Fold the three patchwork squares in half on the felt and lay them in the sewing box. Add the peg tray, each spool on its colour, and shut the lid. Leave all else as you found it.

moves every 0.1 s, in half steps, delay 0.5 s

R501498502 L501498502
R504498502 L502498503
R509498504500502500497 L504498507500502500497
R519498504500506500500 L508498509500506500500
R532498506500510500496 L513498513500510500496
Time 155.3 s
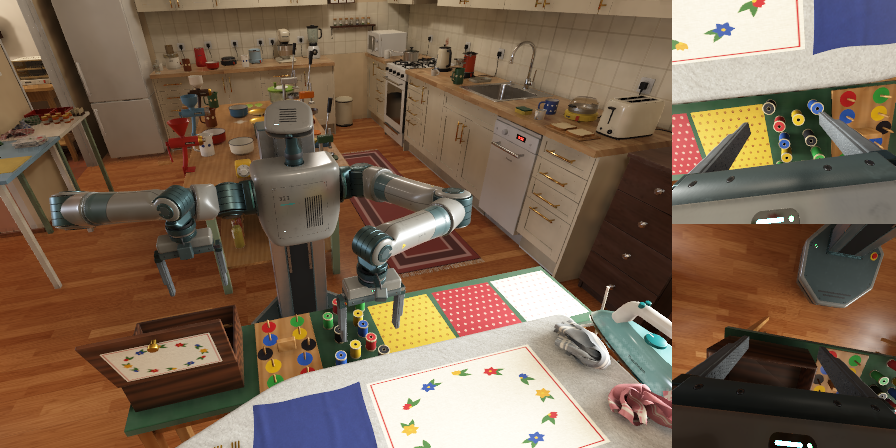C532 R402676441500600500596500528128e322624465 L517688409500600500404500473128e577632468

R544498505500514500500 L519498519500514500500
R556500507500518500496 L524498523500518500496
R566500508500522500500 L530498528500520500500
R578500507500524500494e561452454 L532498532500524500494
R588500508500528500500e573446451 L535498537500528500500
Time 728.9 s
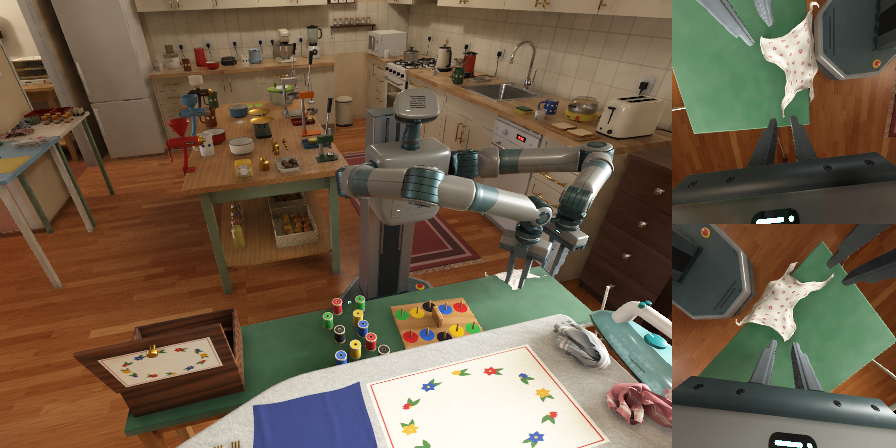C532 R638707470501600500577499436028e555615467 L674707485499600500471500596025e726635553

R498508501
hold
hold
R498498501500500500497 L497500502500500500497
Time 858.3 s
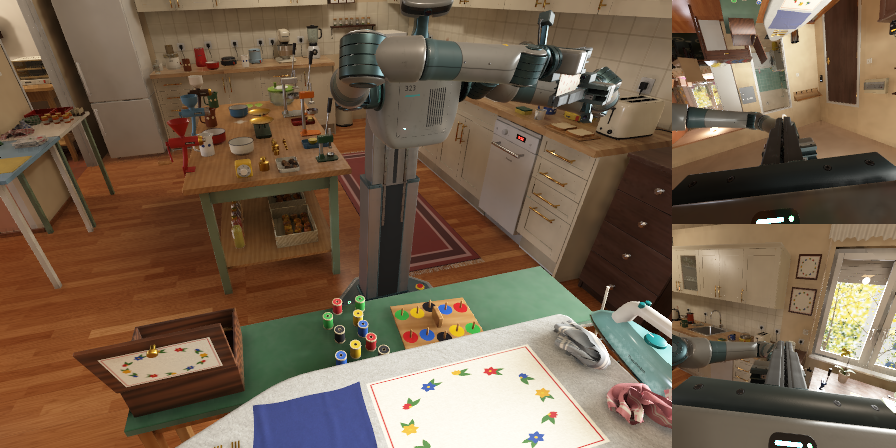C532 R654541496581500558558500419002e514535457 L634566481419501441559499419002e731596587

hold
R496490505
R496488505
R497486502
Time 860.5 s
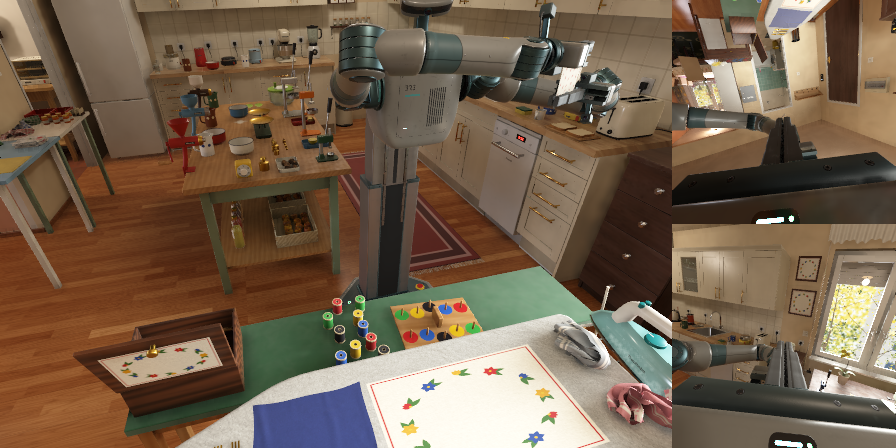C532 R654537496581500558558500419002e514533458 L634566481419500442558499419002e731597587

R498498504
R498502504
R498502504
R498504504
hold
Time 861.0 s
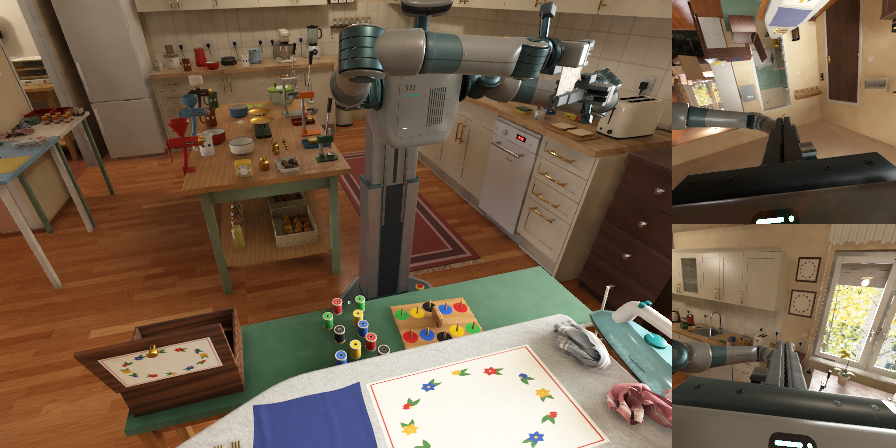C532 R654537496581499558558500419002e514533458 L634566481419500442558500419002e731597587

R497502502
hold
R497498502
hold
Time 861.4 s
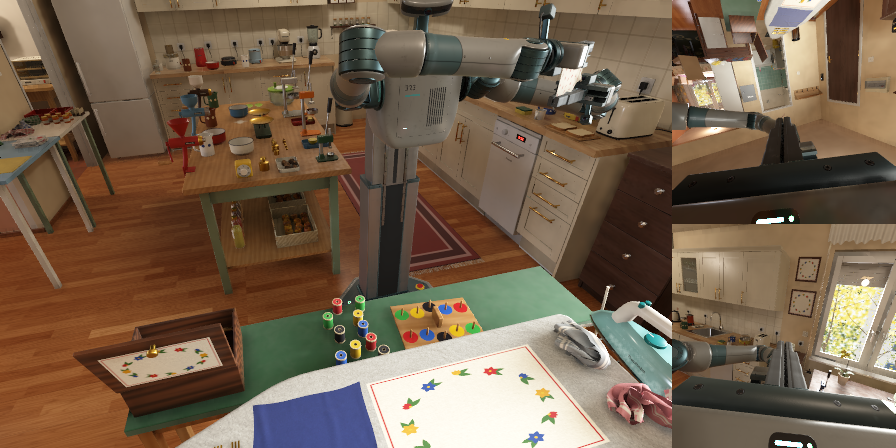C532 R654538496581499558558500419002e514533458 L634567481419500442558500419002e731597587

hold
L496504500500500500510
L496504500500500500507
hold
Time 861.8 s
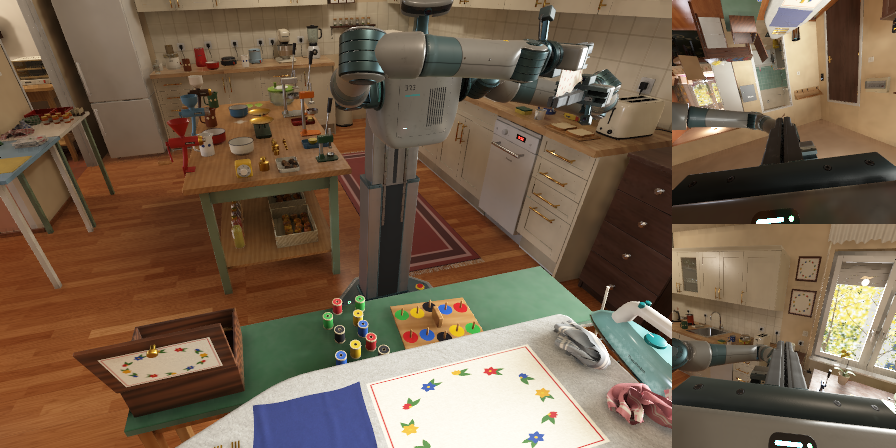C532 R654539496581499558558500419002e514534457 L634567481419500442558500419002e731597587

L497498502
L497496502500500500522
hold
hold
L497498502
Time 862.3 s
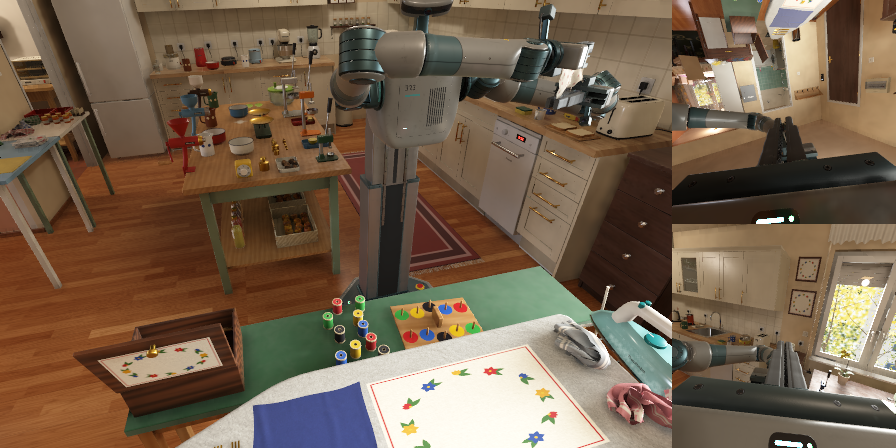C532 R654538496581499558558500419002e514533457 L633568481419500442558500419008e731598587

L496498505500500500530
L493498507
L492498517500500500531
L494498528
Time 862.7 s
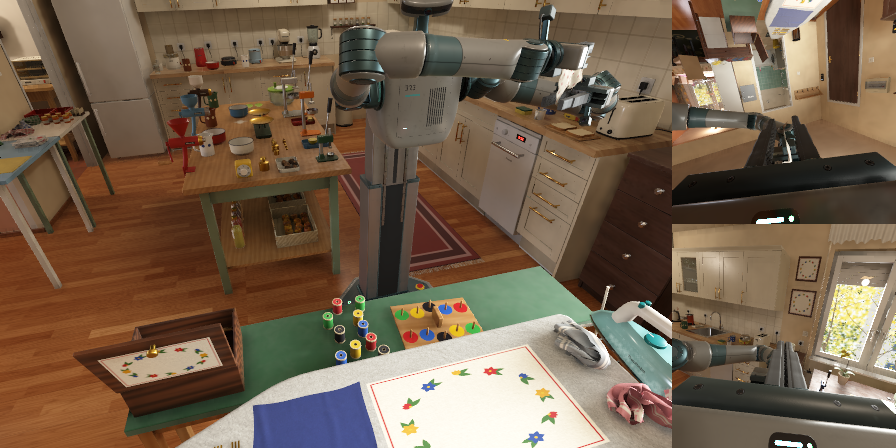C532 R654538496581500558558500419002e514534457 L633568481419500442558500419030e731598587

L500498540500500500529
L502498551
L503498557500500500508
L501498561
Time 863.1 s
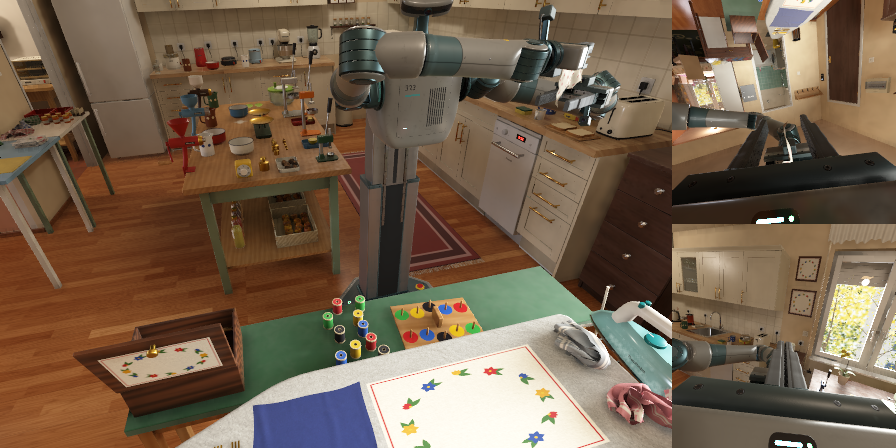C532 R654538496581500558558500419002e514534457 L633568481419500442558500419074e731598587

L499498550e501466561
L497500533e500474538
L496500517e500488514
Le499502503
